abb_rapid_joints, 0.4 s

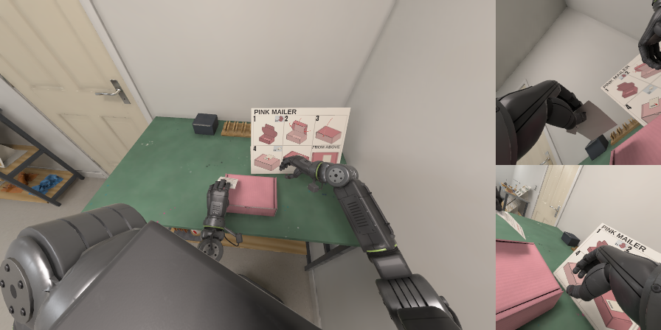R joints 37 12 -44 86 66 -52 -19, 520 91 146, -4 45 -89, 50 79 37, 22, tips 13 22 105, 18 56 105, 3 56 105, -11 57 102, -23 59 92. L joints -42 13 -14 130 -113 -43 107, 354 243 168, 84 36 -41, -39 -12 -91, 0, tips 13 -36 103, 18 -44 105, 4 -46 104, -10 -42 101, -23 -43 91. Torso joints 832. Base. Head 28 50. Camera 119 36 647, 56 30 -77, 47 -88 0
T_ROB_R: MoveAbsJ [37.3,12.3,-44.4,86.2,65.9,-52.4,-18.6], vmax, fine, tool0;
T_ROB_R: g_MoveTo 21.8;
T_ROB_R: Set_thumb [12.7,22.1,104.8];
T_ROB_R: Set_index [17.8,56.5,105.2];
T_ROB_R: Set_middle [3.5,56.5,105.1];
T_ROB_R: Set_ring [-10.6,57.3,102.1];
T_ROB_R: Set_little [-22.9,58.8,92.1];
T_ROB_L: MoveAbsJ [-42.2,12.8,-13.6,130.1,-113.3,-43.3,107.4], vmax, fine, tool0;
T_ROB_L: g_MoveTo 0.0;
T_ROB_L: Set_thumb [12.5,-35.8,103.4];
T_ROB_L: Set_index [17.7,-44.3,104.7];
T_ROB_L: Set_middle [3.9,-45.7,103.5];
T_ROB_L: Set_ring [-10.0,-42.4,101.4];
T_ROB_L: Set_little [-22.7,-42.9,91.3];
Set_torso [831.6];
Set_base [0.0,0.0,0.0];
Set_head [28.2,50.3];

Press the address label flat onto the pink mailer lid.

T_ROB_R: MoveAbsJ [37.2,12.3,-44.4,86.3,65.9,-52.4,-18.5], vmax, fine, tool0;
T_ROB_R: g_MoveTo 21.9;
T_ROB_R: Set_thumb [12.7,22.0,104.8];
T_ROB_R: Set_index [17.8,56.7,105.6];
T_ROB_R: Set_ring [-10.6,57.2,102.1];
T_ROB_R: Set_little [-22.9,59.2,92.1];
T_ROB_L: MoveAbsJ [-24.6,11.5,-28.9,118.0,-106.6,-53.5,97.3], vmax, fine, tool0;
T_ROB_L: Set_thumb [12.6,-43.5,100.7];
T_ROB_L: Set_index [17.4,-38.2,102.3];
T_ROB_L: Set_middle [4.0,-42.9,102.1];
T_ROB_L: Set_ring [-9.9,-42.1,101.2];
Set_base [0.0,0.1,0.0];
